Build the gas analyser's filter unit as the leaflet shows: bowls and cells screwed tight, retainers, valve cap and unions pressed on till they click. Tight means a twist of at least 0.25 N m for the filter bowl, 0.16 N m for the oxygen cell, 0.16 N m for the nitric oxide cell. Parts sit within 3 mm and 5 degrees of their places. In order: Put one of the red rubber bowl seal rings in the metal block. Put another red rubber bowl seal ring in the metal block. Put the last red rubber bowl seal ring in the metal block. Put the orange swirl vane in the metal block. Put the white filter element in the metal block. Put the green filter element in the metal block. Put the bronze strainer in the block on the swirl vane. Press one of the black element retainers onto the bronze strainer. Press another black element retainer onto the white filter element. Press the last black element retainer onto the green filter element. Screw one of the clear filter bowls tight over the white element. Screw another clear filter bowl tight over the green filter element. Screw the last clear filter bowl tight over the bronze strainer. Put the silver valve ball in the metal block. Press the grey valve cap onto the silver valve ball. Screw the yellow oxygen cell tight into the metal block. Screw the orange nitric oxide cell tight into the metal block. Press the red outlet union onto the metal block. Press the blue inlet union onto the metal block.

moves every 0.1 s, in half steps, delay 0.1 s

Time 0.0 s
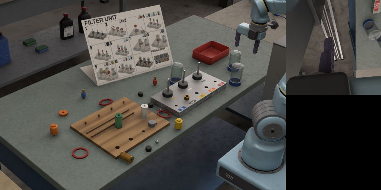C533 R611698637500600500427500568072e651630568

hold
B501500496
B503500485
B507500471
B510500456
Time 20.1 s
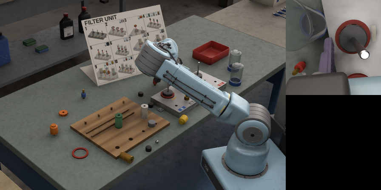C533 R545753677535586536573499432068e512680584

R488448486496500501500
R464472463491498506500
R441492438487498512500
R424500418484496515500
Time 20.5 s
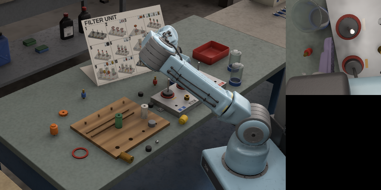C533 R541740673532588534574499433072e515672578

R414502409483496517500e504474436
R413502406481496518500e506476439
R410502405479494517500
R413500406481494516500
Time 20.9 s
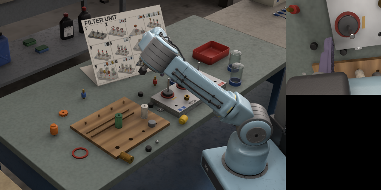C533 R524740654521595523576500435072e517667564

R411500406481496516500
R410502405479494517500
R412500408479494517500
R411500406479494517500
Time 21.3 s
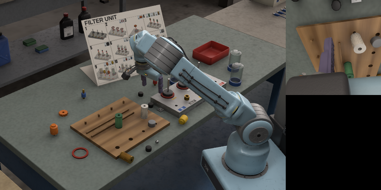C533 R505740633509599510579499438072e520662554

R410500405481496516500e506496465
R411500406481496516500e502500467
R410502405479494517500e502500473
R411500406479494517500e503502480
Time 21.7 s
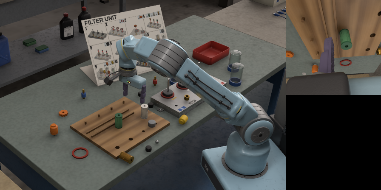C533 R486740612497600495581499441072e522660546

R413500406478494515500e499506481
R410502405478494515500e493512481
R410510405478496515500
R411536406478496515500
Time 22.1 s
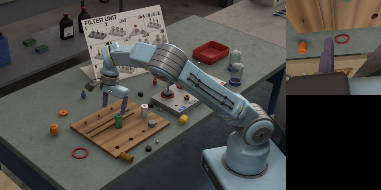C533 R468741591487597479583499445072e521661542

R412562408479494517500
R415584411480494514500
R426586422484496513500
R446570446487498510500
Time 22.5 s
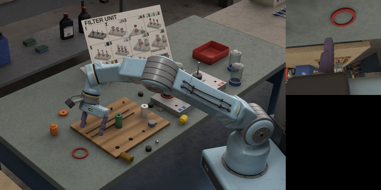C533 R449752570478590463585499448072e515671539

R472542473
R491518493497500503500
R496506500
R499502503
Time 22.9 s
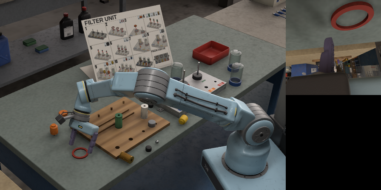C533 R442763562475587457586500449072e510679538

hold
R500502500
R500510500e494512496
R500520500
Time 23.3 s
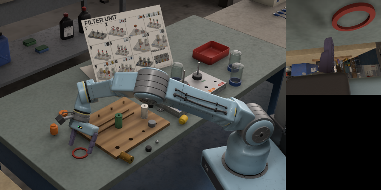C533 R442763562475587457586500449072e510679538

R502526499
R504524499
R502514499
hold
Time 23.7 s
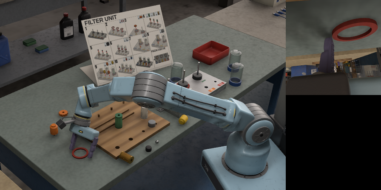C533 R442768562475587457586500449072e509682537

hold
R500500500500500500494
hold
hold
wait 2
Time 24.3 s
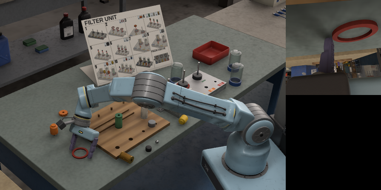C533 R442768562475587457586500449068e509683537

hold
R500500500500500500484
hold
hold
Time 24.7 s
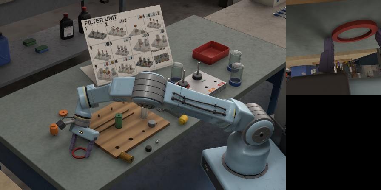C533 R442768562475587457586500449059e509683537

hold
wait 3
R502500499500500500490
hold
R500500500
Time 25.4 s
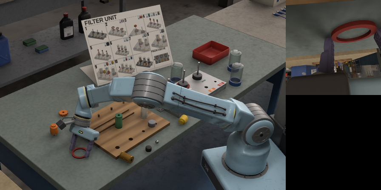C533 R442768562475587457586500449058e509683537

hold
hold
hold
R501484502
R505462507
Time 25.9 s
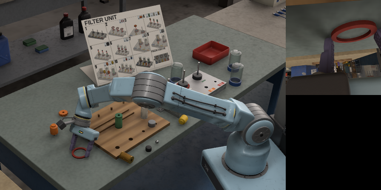C533 R442768562475587457586500449058e509683537

R522432522500496500500
R542408541500492500500
R565398565500486500500
R580398582499484498500
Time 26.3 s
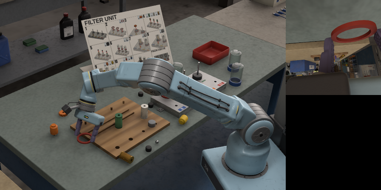C533 R449752568476587456588500452058e514673540

R588420590499482498500e544434562
R590446591500482500500e538452562
R590474591500482500500
R588490592499480498500
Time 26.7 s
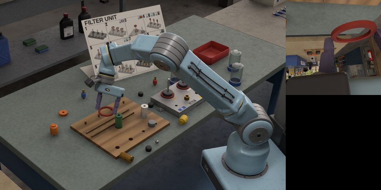C533 R467737587481587454593501464058e523658553

R588500590499480498500
R587502588500482500500
R590500591502482499500
R588500590502482499500
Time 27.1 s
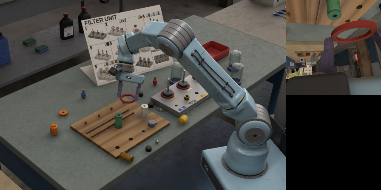C533 R485736607488586451597501477058e528654569

R587500588499482498500
R588500590499482498500e520504567
R590500591500482500500e520508567
R589502587500484500500e525508568
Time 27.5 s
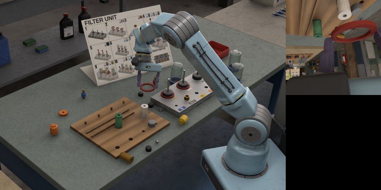C533 R504736627495587450600500491058e534653584

R587500588502484499500
R587500588502482499500
R590500589500482500500
R590500589500482500500
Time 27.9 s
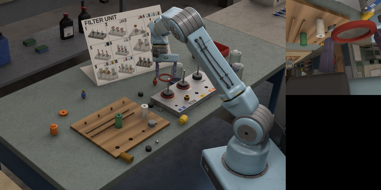C533 R523736647502587450600500504058e540655599

R587500588502482499500
R588500590501484497500
R590500591499484498500
R589500587500482500500
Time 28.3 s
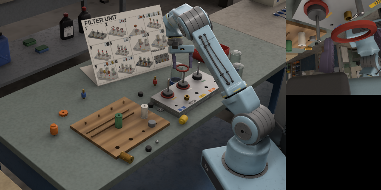C533 R542736667509587451599500517058e548660615

R585500584500484500500
R575502573500486500500
R551514551500490500500
R526528528502494499500
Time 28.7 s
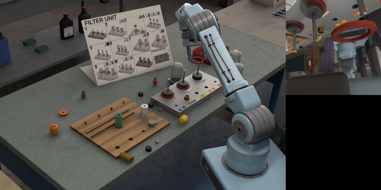C533 R559737684514586452596500528058e558668629

R509556512
R503576503e482536514
R500568500
R497540499
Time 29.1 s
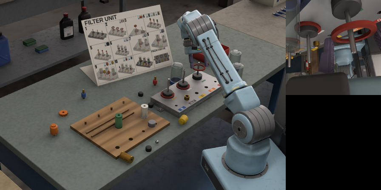C533 R561750687515586452595500530058e558675634

R499518498
hold
hold
hold
R498510501
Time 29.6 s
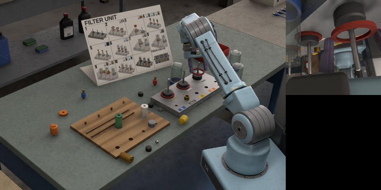C533 R561753687515587453595499530058e557678635

R498518501
R498518501
R500514500
R500514500
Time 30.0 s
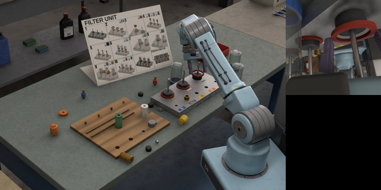C533 R561756687515587453595499530058e556679636

R500516500
R500518500
R500516500
R500510500
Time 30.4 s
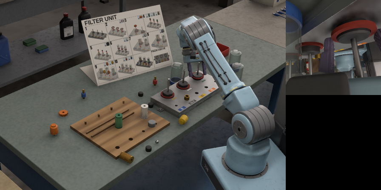C533 R561759687515587453595499530058e556681636

R500504500
hold
hold
R497500499501500502515
R497500499501500502510
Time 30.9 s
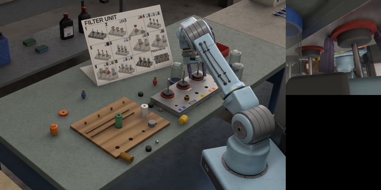C533 R561761687515587453595499530058e556682637

hold
hold
hold
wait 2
R500482500
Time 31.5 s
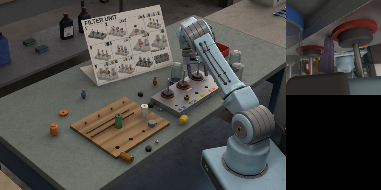C533 R560761687515587453595500530068e556681636

R500462500
R500432500
R497412499500500500485
R484412491500498500500
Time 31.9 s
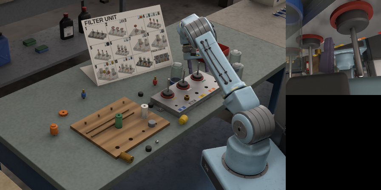C533 R560753687515587453595500530068e557677635

R465426482503494501500
R433456467508490503500
R408486453512486504500
R390500445515484505500
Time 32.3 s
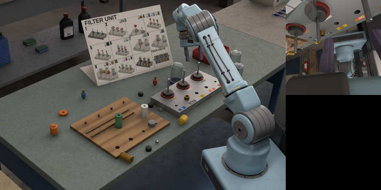C533 R553737683515589456594500534053e555668627

R388500446515484505500e443474432
R388500446514482507500e445480434
R384502443514482507500e453484437
R385500445514484507500e458488439
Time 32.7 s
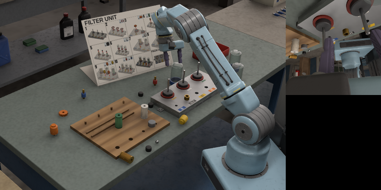C533 R529737670516593468589500545053e543662613

R385498445514484509500e459492441
R383500444514482509500
R387500444514482509500
R388500446513484510500
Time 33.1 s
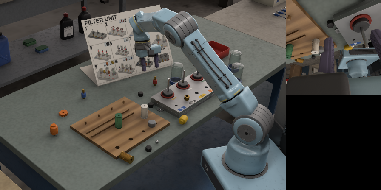C533 R504737657514597480582500557053e534660600

R385500445513484510500
R385500445513482510500
R384500443513482512500
R388500446512484513500
